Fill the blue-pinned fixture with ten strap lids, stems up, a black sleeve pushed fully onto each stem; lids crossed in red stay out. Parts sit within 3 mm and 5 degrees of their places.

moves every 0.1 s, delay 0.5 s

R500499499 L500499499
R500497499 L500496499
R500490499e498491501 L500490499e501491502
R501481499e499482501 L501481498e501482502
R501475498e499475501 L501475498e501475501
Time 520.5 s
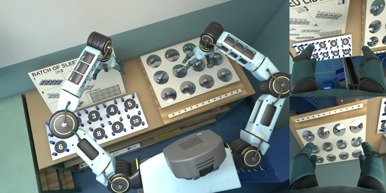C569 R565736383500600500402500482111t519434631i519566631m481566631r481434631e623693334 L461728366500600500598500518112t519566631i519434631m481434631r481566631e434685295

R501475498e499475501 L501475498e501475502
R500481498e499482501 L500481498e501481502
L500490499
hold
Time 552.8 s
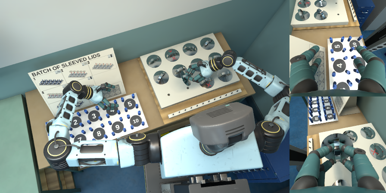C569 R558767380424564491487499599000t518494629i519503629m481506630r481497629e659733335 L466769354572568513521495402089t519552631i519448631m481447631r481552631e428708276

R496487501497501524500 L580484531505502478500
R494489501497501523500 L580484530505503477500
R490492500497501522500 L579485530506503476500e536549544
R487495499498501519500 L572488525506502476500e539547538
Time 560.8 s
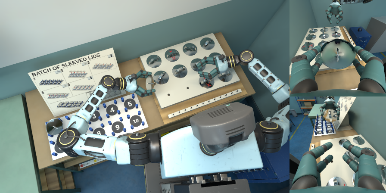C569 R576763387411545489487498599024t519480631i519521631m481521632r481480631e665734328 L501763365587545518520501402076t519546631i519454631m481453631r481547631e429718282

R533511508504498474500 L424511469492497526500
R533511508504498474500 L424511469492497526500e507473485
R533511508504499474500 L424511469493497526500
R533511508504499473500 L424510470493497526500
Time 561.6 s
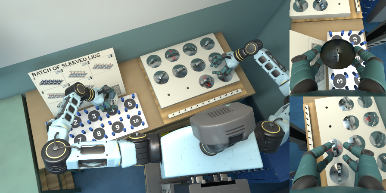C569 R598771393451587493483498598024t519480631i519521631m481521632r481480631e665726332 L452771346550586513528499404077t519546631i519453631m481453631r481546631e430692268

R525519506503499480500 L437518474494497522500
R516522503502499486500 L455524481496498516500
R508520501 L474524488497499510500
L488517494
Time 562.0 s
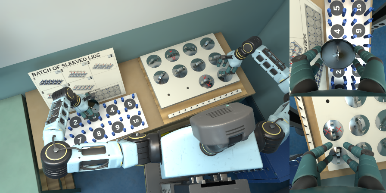C569 R609775396478597497481499598024t519480631i519521631m481521632r481480631e664723334 L428775337525597507531499405077t519546631i519453631m481453631r481546631e432687267

R501506499
hold
hold
R501500499
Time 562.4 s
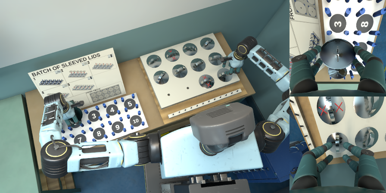C569 R617781398498600499480500598024t519480631i519521631m481521632r481480631e662724336 L409782329503600501534500406077t519546631i519453631m481453631r481546631e432687268

hold
hold
hold
R501500500
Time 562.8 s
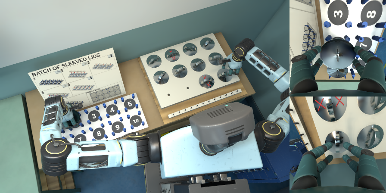C569 R618784398500600500480500598024t519480631i519521631m481521632r481480631e662725336 L406785328500600500534500406077t519546631i519453631m481453631r481546631e431688269

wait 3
R501505499 L501507499500500499500
R501511498 L501515499
R502519498 L501522499501500498500
R501524498500501500500 L500525500501500498500
R501524498 L501522500
R501520498 L501517499
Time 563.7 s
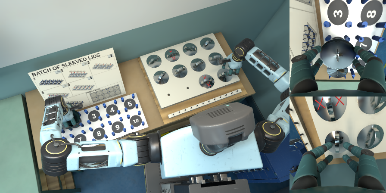C569 R618784399500600500479500598024t519480631i519521631m481521632r481480631e662725336 L406785328500600500534500406077t519546631i519453631m481453631r481546631e431688269

R501513499
R501506499 L501504499
hold
hold
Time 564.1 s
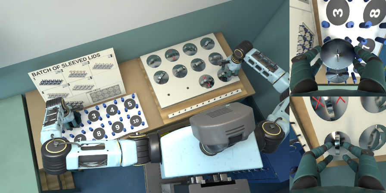C569 R618790399500600500480500598024t519480631i519521631m481521632r481480631e661727336 L406792328502600501534500406077t519546631i519453631m481453631r481546631e430693271

hold
Rt500505500i500495500m500494499r500504500 Lt500493500i500511500m500511500r500490500
Lt500498500i500504500m500504500r500497500
Lt500501500i500499500m500499500r500501500
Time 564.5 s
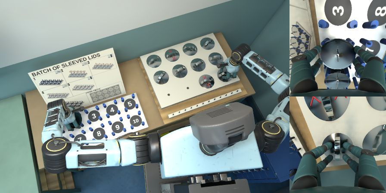C569 R618794398500600500480500598024t519480631i519521631m481521632r481480631e661728336 L407796328503600501534500406077t519546631i519453631m481453631r481546631e429695271

Rt500505500i500495500m500495500r500504500 Lt500503500i500497500m500497500r500503500
Ri500495500m500496500r500504500 Lt500504500i500495500m500495500r500505500
Rt500505500m500496500 Lr500504500
Rt500505500i500495500m500496500r500504500 Lt500503500i500498500m500498500r500502500
Rt500505500i500495500m500496500r500504500 Li500499500
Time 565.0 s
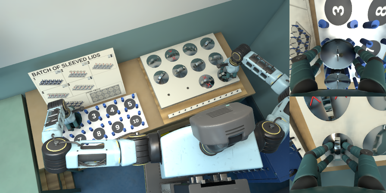C569 R618794398500600500480500598016t519484631i519517631m481516631r481483631e661728336 L407796329503600501534500406078t519547631i519453631m481453631r481547631e429695271

Rt500505500m500496500
Rt499500500m500495500r500504500
Rt500501500m500499500r500501500
Rt500508496i500487494m500488494r500512495
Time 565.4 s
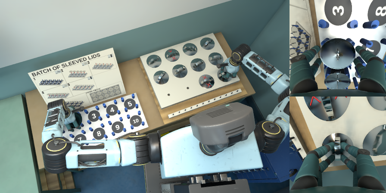C569 R618794398500600500480500598007t519489631i519512631m481512631r481486631e661728336 L407796329503600501534500406086t519551631i519448631m481448631r481552631e429695271

Rt500516491i500477487m500479487r500521488
Rt500514492i500480488m500481489r500519489
R501498499i500481489 L501498499
R501493499r500516491 L501494499
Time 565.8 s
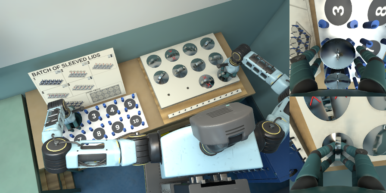C569 R618794398500600500480500598001t519492631i519509631m481508631r481489631e661728336 L407796329503600501534500406088t519552631i519448631m481448631r481552631e429695271

R501486499 L501488499
R501474499 L501478499
R499465499500500501500 L504470500500500499500
R490466497499500507500 L522470508501501493500
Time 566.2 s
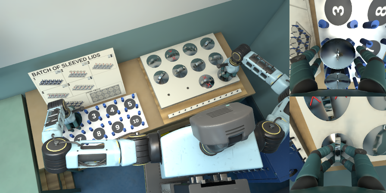C569 R618794398500600500480500598000t518495629i519506630m481505629r481494629e661728336 L407796329503600501534500406088t519552631i519448631m481448631r481552631e429695271

R480473494498501515500i500480488m500482490r500517490 L543474517503502486500
R470479491497501522500t500514492i500477486m500480488r500520488 L562478525505503480500
R465481490496501525500t500516491i500475484m500477486r500523486e505499495 L571480529505503476500
R462481489496501527500t500517490i500474482m500476484r500524485 L576481531506503474500
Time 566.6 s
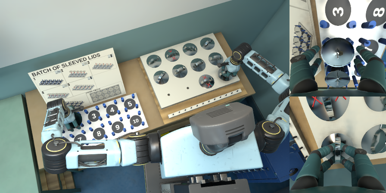C569 R618789398500600500480500598000t518495629i519506630m481505629r481494629e662726336 L407791329503600501534500406088t519552631i519448631m481448631r481552631e430691270

R461481489496501528500i500474483 L577481531506503473500
R461482489496502529500 L578481531506504473500
R461482489496502529500m500477485 L578480531506504473500
R461482488496502529500 L579480531506504474500
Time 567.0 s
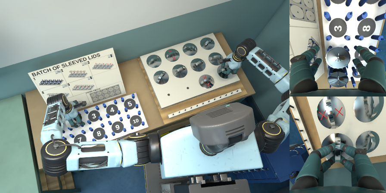C569 R611781397485599498481499598000t518496629i519505630m481504629r481494629e663725334 L420783334517599504532498405088t519552631i519448631m481448631r481552631e431691269

R461482488496501529500 L578480532506503474500
R460483489496501529500 L578481532506503473500
R460483489496501528500 L579481532507503473500
R460483489496502528500 L579481532507503473500
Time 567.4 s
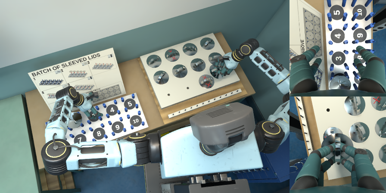C569 R598775393456590494483498599000t518496629i519505629m481504629r481494629e665727332 L444777344543590509528496404088t519552631i519448631m481448631r481552631e429697271

R460483489495502529500 L579481532507503473500
R460483488496502529500 L579481531506503474500
R460483489496502529500 L579481531506503474500
R459483488496502529500e487524497 L579481532506503474500
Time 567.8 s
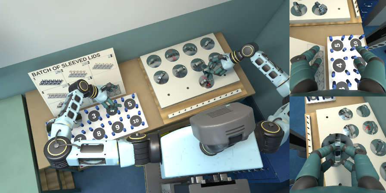C569 R585769390431572491485498599000t518496629i519505629m481504629r481494628e665730331 L469771355567574511523494403088t519552631i519448631m481448631r481552631e428708277

R459485489496502528500 L579482532507503473500
R460487490496501528500 L579483531507503472500
R463490491496501526500 L577484528507502472500
R471494493497502522500 L565488521506502474500
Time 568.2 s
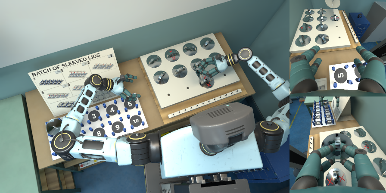C569 R571763386413548489487498599000t518496629i519505629m481504629r481494628e663737329 L494765365585551513518495402088t519552631i519448631m481448631r481552631e430724287

R478497495497502517500 L550493514505501478500
R487499497t500514492i500477486m500480488r500520488 L530497507503501485500
R493499497499501506500t500511495i500482490m500485492r500515492
L506499500
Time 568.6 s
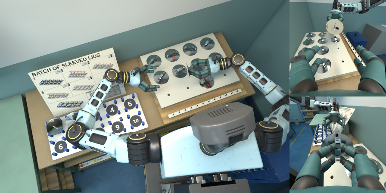C569 R558758383402519489489499599000t518496629i519505629m481504629r481494628e657746328 L519759376596524511512498401088t519552631i519448631m481448631r481552631e440741300

hold
hold
Rm500484491
hold
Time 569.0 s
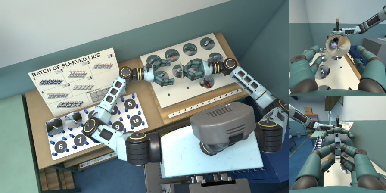C569 R551756382400501490490500600000t518496629i519505629m481504629r481494628e652752327 L534756381600502510510500400088t519552631i519448631m481448631r481552631e450751305

hold
R499499498
hold
hold
hold
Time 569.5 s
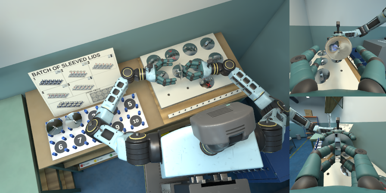C569 R550756382400500491491500600000t518496629i519506630m481504629r481494629e652752326 L535756381600500510510500400088t519552631i519448631m481448631r481552631e450752305

hold
L510500498499499498500t500502500i500497500m500497500r500503500e502502502
L520501498498498497500e506505503
L528501498498497497500i500498500
L528500500499498498500
L521500500
hold
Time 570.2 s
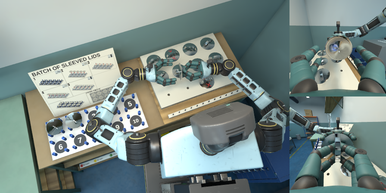C569 R550756382400500491491500600000t518496629i519506630m481504629r481494629e652752326 L535756381600500510510500400088t519552631i519448631m481448631r481552631e450752305

hold
hold
hold
hold
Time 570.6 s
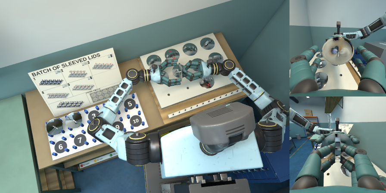C569 R550756382400500491491500600000t518496629i519506630m481504629r481494629e652752326 L543756381599497512512498401092t519554631i519446631m481446631r481554631e454754306

hold
hold
L499500498
hold
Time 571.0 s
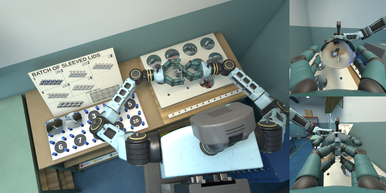C569 R550756382400500491491500600000t518496629i519506630m481504629r481494629e652752326 L545756381599497512512498401092t519554631i519446631m481446631r481554631e454754307

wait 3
Lt500495500i500505500m500505500r500495500
hold
Lt500495500i500505500m500505500
Lt500495500i500505500m500505500r500495500
Lt500495500i500505500m500505500r500495500
Lt500499500i500501500m500505500r500495500
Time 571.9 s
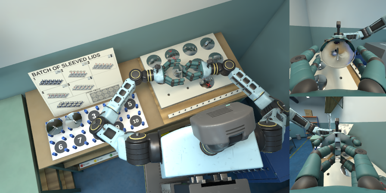C569 R550756382400500491491500600000t518496629i519506630m481504629r481494629e652752326 L545756381599497512512498401091t519553631i519446631m481446631r481554631e454754307

Lt500498500i500502500m500502500r500499500
Lt500495501i500508501m500507501r500494501
Lt500490501i500514501m500513501r500488501
Lt500489500i500516500m500515500r500485500
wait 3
Rt500508496i500486493m500488494r500512494 Lm500514500
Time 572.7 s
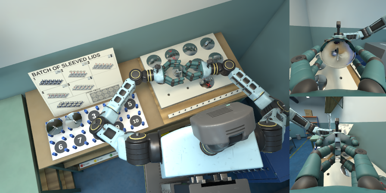C569 R550756382400500491491500600000t518496629i519506630m481504629r481494629e652752326 L545756381599497512512498401078t519546631i519453631m481453631r481546631e454754307

Rt500503499i500495498m500496498r500504498
Rt500499500i500501500m500501500r500499500
Rt500497500i500503500m500503500r500497500
Rt500495500i500504500m500504500r500496500
Rt500486501i500511500m500513501r500486501
Rt501486501i500512500m500513501r500483501
Rt501491500i500509500m500510501r500490501
Rt500497500r500498501
hold
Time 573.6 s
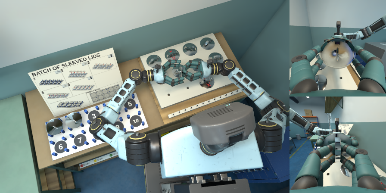C569 R550756382400500491491500600001t518492630i519509630m481508629r481491629e652752326 L545756381599497512512498401077t519546631i519453631m481453631r481546631e454754307

R501500499
R504500499 L499499499
R510499500 L496499499
R518499500 L492500498
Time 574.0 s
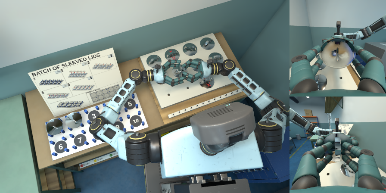C569 R550756382400500491491500600024t518480630i519520631m481520631r481478631e652752326 L545756381599497512512498401077t519546631i519453631m481453631r481546631e454754307

R523500501501499498500 L486500496500500501500
R518503505503497492500 L470503489498499508500
R510506509506495484500 L452506481496498517500
R501509512508494476500e499475527 L436510475494497525500e451452470
R497511514510493472500e495472531 L428512471493497529500e451442467
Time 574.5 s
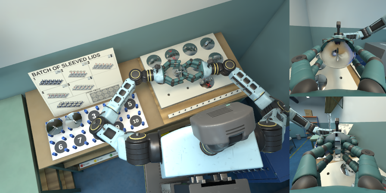C569 R552756382400500491491500600024t518480631i519521631m481520631r481480631e653752325 L544756381599497512512498401077t519546631i519453631m481453631r481546631e453754306

R496512515511493470500e491471532 L424512469493498530500
R497512515511493470500e487472532 L424512469493498531500
R497512515511493469500 L424512469493498532500
R497512515511493469500 L425512469493497532500
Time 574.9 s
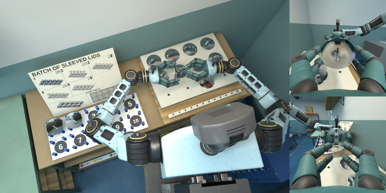C569 R557758384401510487487498599024t518480631i519521631m481520631r481480631e655748329 L534758378599508514514497401077t519546631i519453631m481453631r481546631e444747300

R496512515511493469500 L425512469492497532500
R496512515511494469500 L424512469492497532500
R496512515511494469500 L424512469492497532500
R496512515511493469500 L424513469492498532500
